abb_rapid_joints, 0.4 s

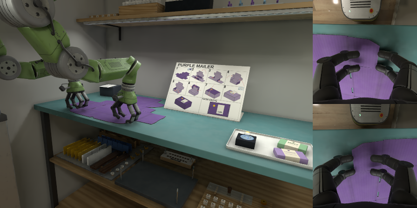R joints 1 -35 59 68 45 -113 -54, 393 -169 7, 0 15 -99, 0 99 15, 35, tips 18 -32 132, 18 19 129, -18 19 129, -18 -31 132. L joints -3 -21 32 88 51 -123 -44, 395 147 7, 0 -14 -99, 0 99 -14, 38, tips 18 35 133, 18 -19 129, -18 -19 129, -18 34 132. Torso joints 831. Base. Camera -308 -733 320, 84 47 -25, 50 -87 3
T_ROB_R: MoveAbsJ [1.4,-34.9,59.4,67.7,45.5,-113.1,-53.8], vmax, fine, tool0;
T_ROB_R: g_MoveTo 35.3;
T_ROB_R: Set_thumb [18.4,-31.8,132.3];
T_ROB_R: Set_index [18.4,19.4,129.0];
T_ROB_R: Set_middle [-18.4,19.5,129.0];
T_ROB_R: Set_ring [-18.4,-31.2,131.6];
T_ROB_L: MoveAbsJ [-2.5,-21.1,32.2,88.4,51.0,-123.0,-43.7], vmax, fine, tool0;
T_ROB_L: g_MoveTo 37.6;
T_ROB_L: Set_thumb [18.4,35.0,132.8];
T_ROB_L: Set_index [18.4,-18.6,128.9];
T_ROB_L: Set_middle [-18.4,-18.6,128.9];
T_ROB_L: Set_ring [-18.4,34.2,132.1];
Set_torso [831.1];
Set_base [0.0,0.0,0.0];

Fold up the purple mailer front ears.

T_ROB_R: MoveAbsJ [-0.2,-37.0,63.0,69.0,48.6,-116.0,-50.2], vmax, fine, tool0;
T_ROB_R: g_MoveTo 20.3;
T_ROB_R: Set_thumb [18.4,-22.1,129.3];
T_ROB_R: Set_index [18.4,18.7,128.7];
T_ROB_R: Set_middle [-18.4,18.8,128.7];
T_ROB_R: Set_ring [-18.4,-20.8,129.2];
T_ROB_L: MoveAbsJ [-3.9,-22.6,35.9,89.1,55.6,-127.1,-38.9], vmax, fine, tool0;
T_ROB_L: g_MoveTo 25.4;
T_ROB_L: Set_thumb [18.4,29.9,132.2];
T_ROB_L: Set_index [18.4,-17.9,128.6];
T_ROB_L: Set_middle [-18.4,-18.0,128.6];
T_ROB_L: Set_ring [-18.4,21.9,128.3];
